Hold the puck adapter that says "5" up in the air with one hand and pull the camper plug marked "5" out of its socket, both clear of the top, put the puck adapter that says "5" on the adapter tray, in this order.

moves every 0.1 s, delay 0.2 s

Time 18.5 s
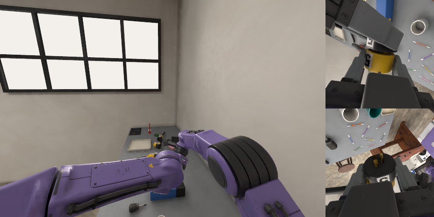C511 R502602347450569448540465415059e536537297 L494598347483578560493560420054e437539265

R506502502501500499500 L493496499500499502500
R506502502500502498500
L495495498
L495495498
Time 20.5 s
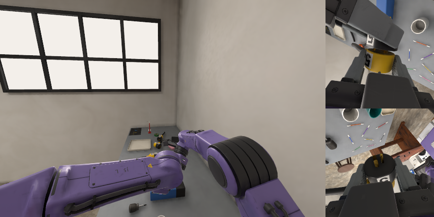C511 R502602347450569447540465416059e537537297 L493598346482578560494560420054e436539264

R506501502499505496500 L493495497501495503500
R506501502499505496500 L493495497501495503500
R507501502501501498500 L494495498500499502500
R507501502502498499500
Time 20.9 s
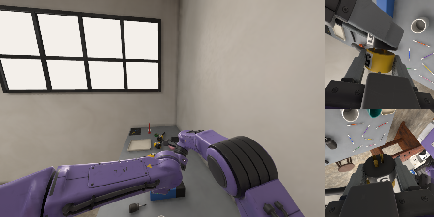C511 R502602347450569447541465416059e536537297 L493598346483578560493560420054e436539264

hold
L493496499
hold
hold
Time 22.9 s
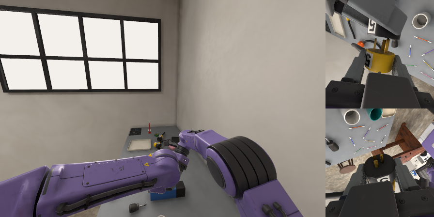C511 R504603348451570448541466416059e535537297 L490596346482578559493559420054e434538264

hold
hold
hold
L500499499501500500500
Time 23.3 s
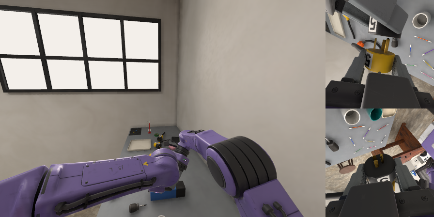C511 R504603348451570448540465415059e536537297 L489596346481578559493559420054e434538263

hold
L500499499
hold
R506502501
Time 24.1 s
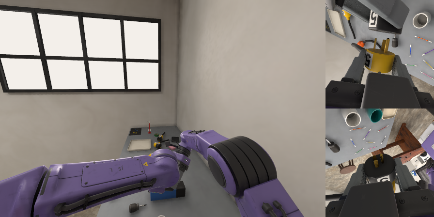C511 R507604349451570448540465415059e537538298 L490596346481578560493560420054e434538263

R556514533510499492500 L537529514501518496500e501524520
R557513537512499490500 L542534516501521495500e502530524
R557512539513498489500 L545536517502523494500e503533524
R558512540513498489500 L547537517502524493500e504536524
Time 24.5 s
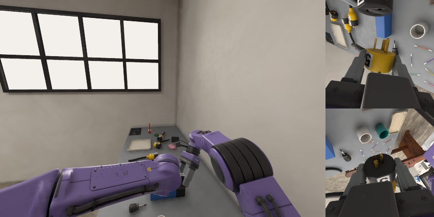C511 R522609357455576453538469413059e540541302 L498603349491578562484560421054e434542267

R559511540513498489500 L548538516502525493500e505539523
R558511540513499489500 L548538517502525493500e507542522
R557510540513499489500 L548538516503525493500e510545521
R550509535512499490500 L547537516503524493500e513548519
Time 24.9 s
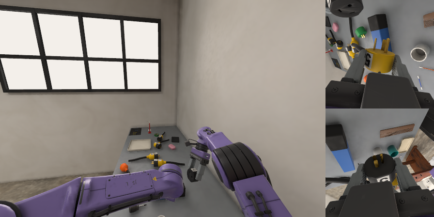C511 R541613370465587464537477410059e544547308 L512615355513578562469562428054e436553275

R540507528510499492500 L547537515503524493500
R527504518507499495500 L546539515502523493500
R514502510 L544542514502523493500
L536548511502519494500
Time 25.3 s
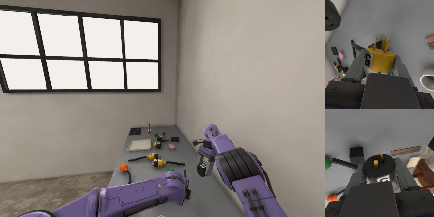C511 R556616381475593475536485408059e550554313 L527627360534575557456566439054e440568281

L524552507502513496500
L512553503e515540500
L505550501e509534497
L501542500
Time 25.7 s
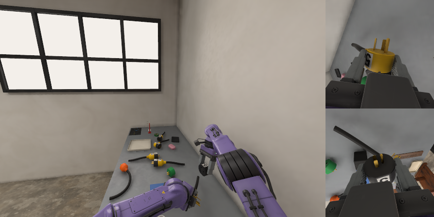C511 R558616383476594477536486408059e551555314 L538642364549572549448569450054e448585283

L500532499
L500521499
hold
hold
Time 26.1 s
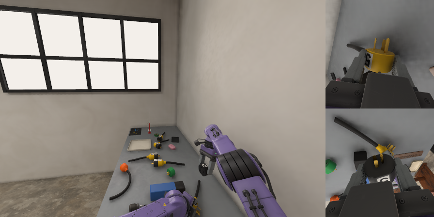C511 R558616383476594477536486408059e551556315 L539655364550571549448570451054e451595283

hold
hold
L502498501499500500519
L503496502
L503497502
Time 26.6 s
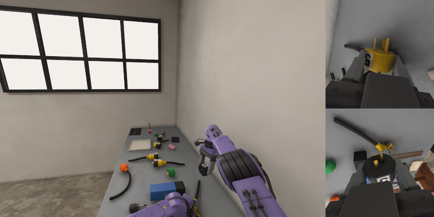C511 R558616383476594477536486408059e551556315 L539658364550571550448570451054e451596283

L500500499
L496493496
R500499500 L492484491
L486472487
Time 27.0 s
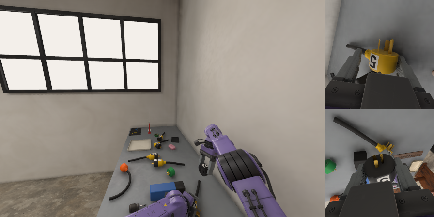C511 R558616383476594477536486408059e551556315 L540656365550571549449570451072e452596283

L481462483e465466504
L477455482e461463501
L475450482e460463498
L473447482e460461494
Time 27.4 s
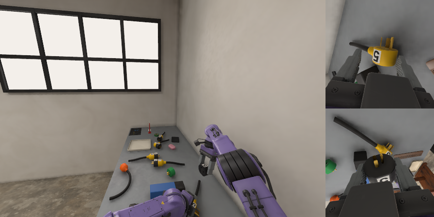C511 R558616383476594477536486408059e551556315 L536649362550571549448570451073e445589284

L473446481e462464492
L473447481e464465489
L475449482e467471488
L479458486
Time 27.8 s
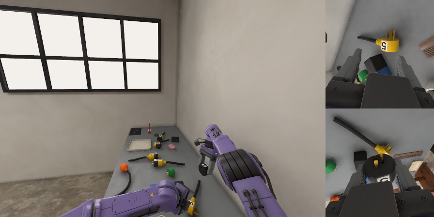C511 R558616383476594477536486408059e551556315 L528633356550571550449570451073e433577283

L485469490
L491482494
hold
hold
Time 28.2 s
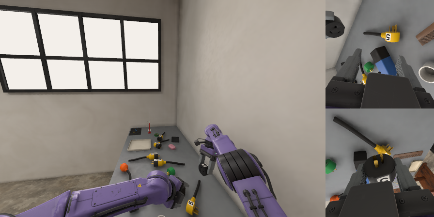C511 R558616383476594477536486408059e552556315 L521619351550571550448570451073e424568279

hold
hold
B500500501
B500500506
B500500512
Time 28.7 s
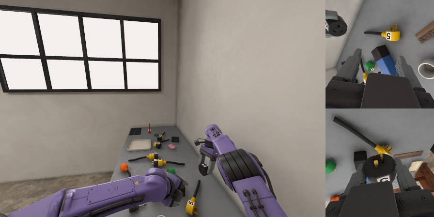C511 R558616383476594477536486408059e551555315 L520617350550571549448570451073e422567279

B500500520
B500500526
R498500500 L498499500 B500500532
B500500538
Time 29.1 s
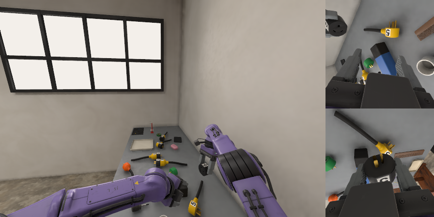C511 R558616383476594477536486408059e551556315 L520617350550571549448570451073e422567279

B500500544
B500500550
R499499500500500499500 B500500555
L499500499 B500500560
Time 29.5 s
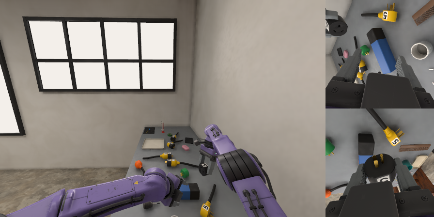C511 R558616383476594477536486408059e549556315 L520616350550571549448570451073e421567277

R499499500 B500500565
L499500499 B500500569
B500500573
R499499499 B500500577
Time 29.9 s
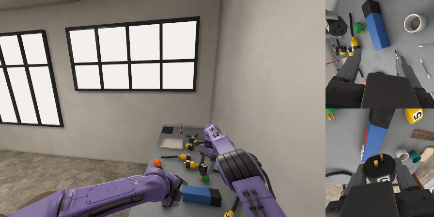C511 R558616383477594477536486408059e551556315 L520617350550571549448570451073e422567278

R499499499 L499499500 B500500580
B500500583
B500500585
R499499500 L499500499 B500500587
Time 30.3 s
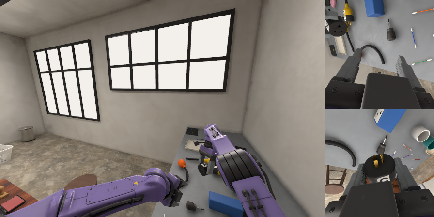C511 R558616383477594477536486408059e548556316 L520617350550571549448570451073e420567276

B500500588
B500500589
B500500590
B500500589
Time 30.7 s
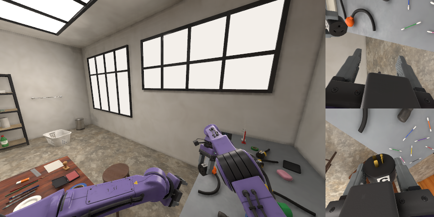C511 R557616383477594477536486408059e551556315 L519617350550571549448570451073e422567278

B500500589
B500500587
B500500586
B500500583
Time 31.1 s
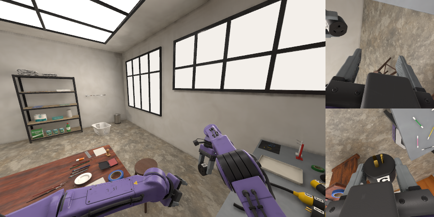C511 R557616383477594477536486408059e551556315 L519617350550571549448570451073e422567278

B500500581
B500500578
B500500575
B500500570
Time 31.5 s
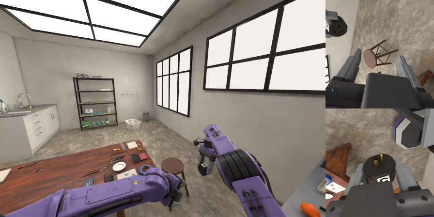C511 R558616383477594477536486408059e551556315 L519617350550571549448570451073e422567278

R501499499 B500500566
B500500561
L501499500 B500500556
B500500550
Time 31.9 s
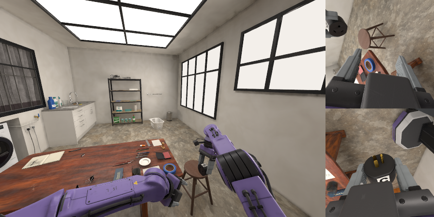C511 R558616383477594477536486408059e551556315 L520617350550571549448570451073e422567278

B500500545
R501499499 L501500499 B500500539
L501500499 B500500533
B500500527
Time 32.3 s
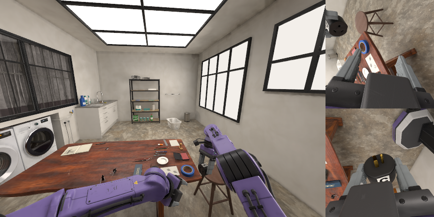C511 R558616383477594477536486408059e551556315 L520616351550571549448570451073e422567278

B500500520
R501500500 B500500514
R502500499 L502500500
hold
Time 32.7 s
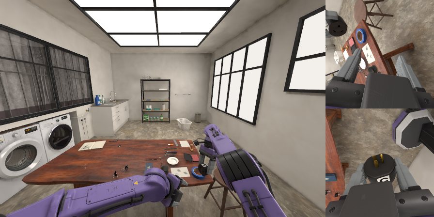C511 R558616383477594477536486408059e551556315 L520616350550571549448570451073e422567278

hold
hold
hold
hold
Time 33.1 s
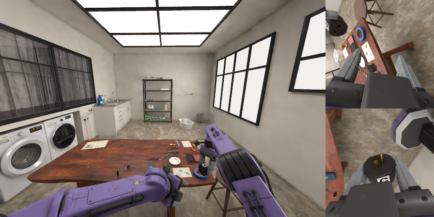C511 R558616383477594477536486408059e551555315 L520617350550571549448570451073e422567279

hold
B503500497
B507500492
B512500485
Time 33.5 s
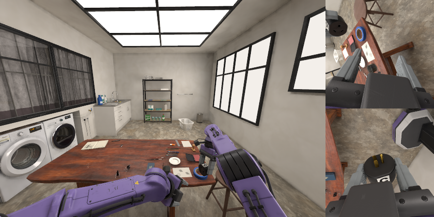C511 R558616383477594477536486408059e551555315 L520617350550571549448570451073e423567279

B516500479
R501500501 B521499473
R501500500 L501500500 B526499467
R502500500 B530499462
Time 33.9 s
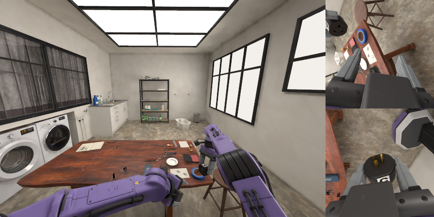C511 R558616383477594477536486408059e551555315 L520616351550571549448570451073e423567279

B535499458
B539498452
B543498446
L501501501 B546497442
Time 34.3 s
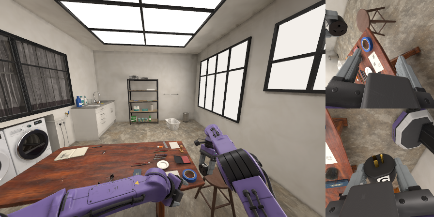C511 R559616383477594477536486408059e552555316 L520616350550571549448570451073e423567282

R501500500 B550497438
L501500500 B553497434
R501500500 L501500500 B557496431
B560496426
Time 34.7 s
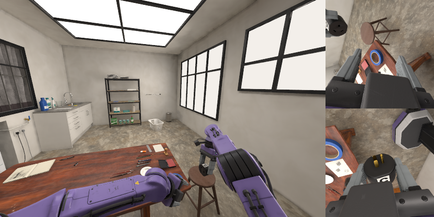C511 R559616383477594477536486408059e553555316 L521616350550571549448570451073e424567283

B562496424
B564495421
B566495417
B568494416
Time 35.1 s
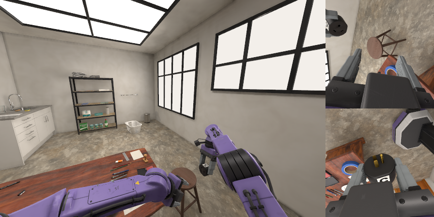C511 R559616383477594477536486408059e552555314 L521617350550571549448570451073e423567279

R501500500 B569494415
L501500500 B571494413
B571494413
B572494412
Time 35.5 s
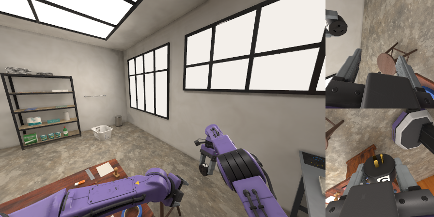C511 R559616383477594477536486408059e552555315 L521616350550571549448570451073e423567279

B572494411
B572494412
B571493412
B570494413
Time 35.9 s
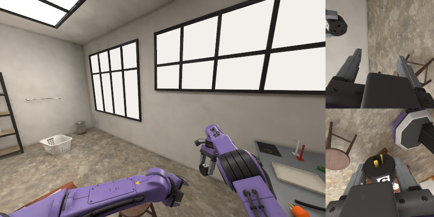C511 R559616383477594477536486408059e554555317 L521616350550571549448570451073e424567285

B569494416
B567494418
B566494418
B564494422
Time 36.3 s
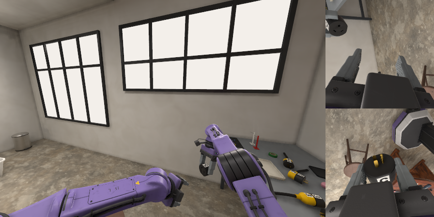C511 R559616383477594477536486408059e551555314 L521617350550571549448570451073e423567279

B562495426
B559495430
B556495433
B552496437
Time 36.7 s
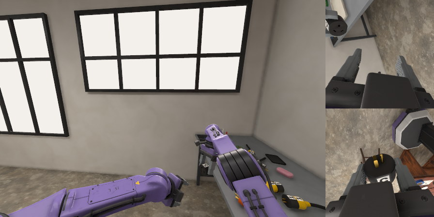C511 R559616383477594477536486408059e552555314 L521617350550571549448570451073e423567278

B549496443
R500499499 L500499499 B546497448
R499499499 B542497453
B537498459
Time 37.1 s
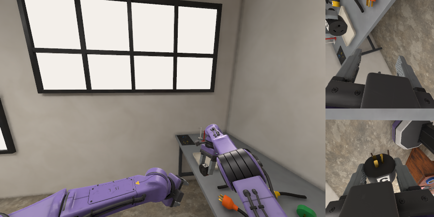C511 R559616383477594477536486408059e551555314 L521617350550572549448570451073e423567278

L499499499 B533498463
B529498469
R500498499 B525499475
B521499482
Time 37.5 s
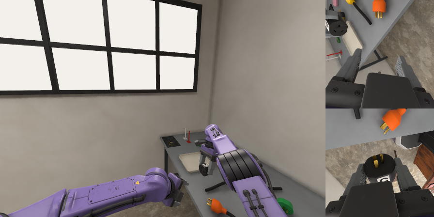C511 R559616383477594477536486408059e551555314 L521617350550572549448570451073e423567278

R498498499 B516499486
R498499499 L498499499 B511499490
B506499495
B504499498
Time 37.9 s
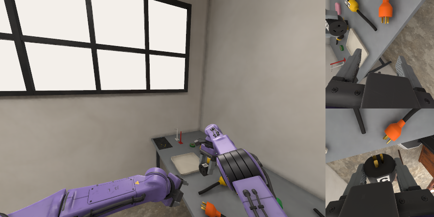C511 R559616383477594477536486408059e551555314 L521617350550572549448570451073e423567278

B509499498
B520499498
B533500502
B544500509
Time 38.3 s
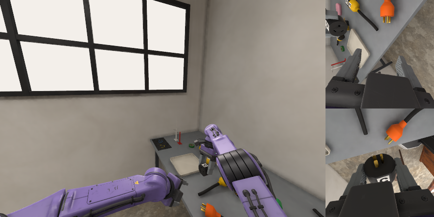C511 R558616383477594477536486408059e551555315 L520616351550571549448570451073e423567280

B553501509
B560501508
B566501508
B568502507
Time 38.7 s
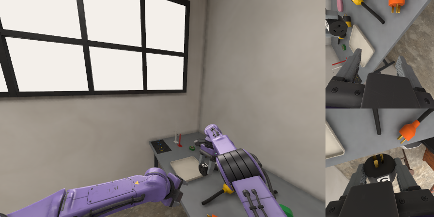C511 R558616383477594477536486408059e550555318 L520616351550571549448570451073e421567282

B568502506
B565502504
B560502502
B552502501
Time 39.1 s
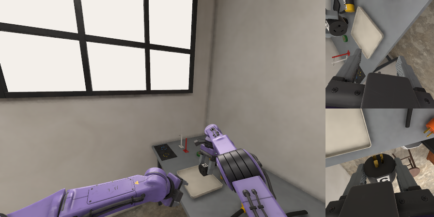C511 R558616383477594477536486408059e550555318 L520616350550571549448570451073e421567282

B542502499
B531502498
B519502498
hold
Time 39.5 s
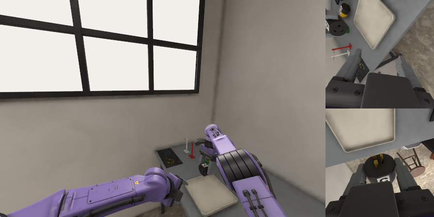C511 R558616383477594476536486408059e551555316 L520617350550572549448570451073e422567280

hold
hold
hold
L499501501
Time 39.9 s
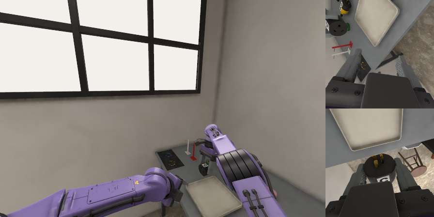C511 R558616383477594477536486408059e551555314 L520617350550571549448570451073e423567278

hold
hold
hold
R502514500 B500500500
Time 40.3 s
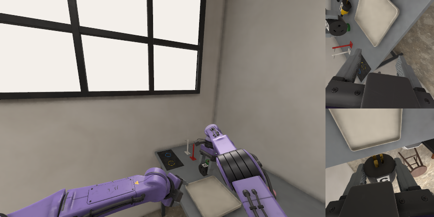C511 R558616383477594477536486408059e551555314 L520617350550571549448570451073e423567278

R504530501
R506550502
R508561503
R509568503
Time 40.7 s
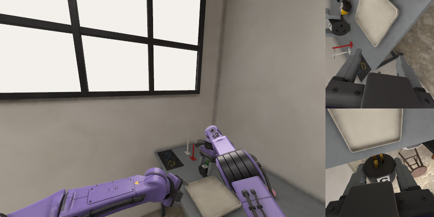C511 R559620383477594477536486408059e551557315 L520616351550571549448570451073e423567279

R509569503e500538513
R507563503
R506554502
R504540501
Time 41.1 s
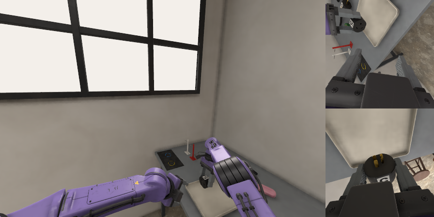C511 R561640384477594476536486408059e551566319 L520617350550571549448570451073e422567279

R502527500
R500516500
R499508500
R499504500
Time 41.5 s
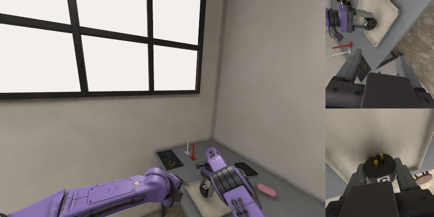C511 R563655384477594476536486408059e552576321 L520617350550571549448570451073e422567278

hold
hold
R500501500500500500521
hold
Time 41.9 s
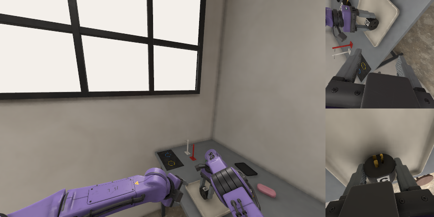C511 R563657385477594477536486408059e552577322 L520617351550571549448570451073e423567279

hold
hold
R500497499
R500485499
R500471500
